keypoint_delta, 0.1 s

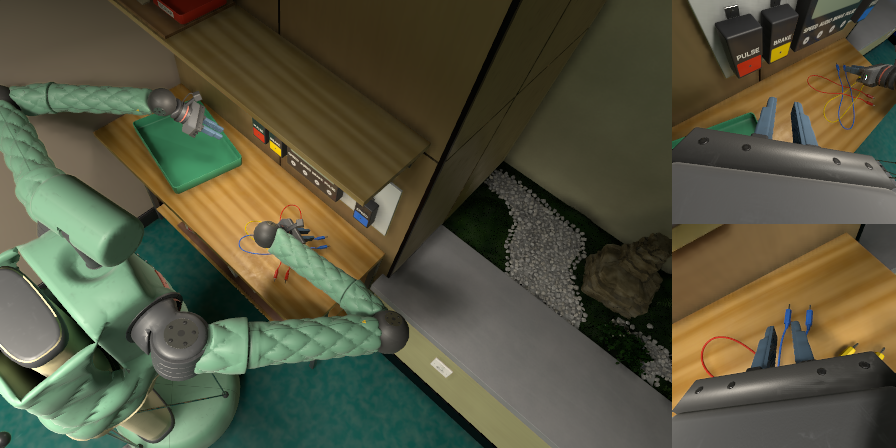R 42 1437 825, 66 64 39, 51 0 -86, 22. L -288 1239 1105, 79 61 1, 2 -1 -100, 22. Base. Camera 1501, 8 85 52, 100 -10 0

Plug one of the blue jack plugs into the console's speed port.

R499511501504501496502501495 L500500500500500499500500499 B500500500
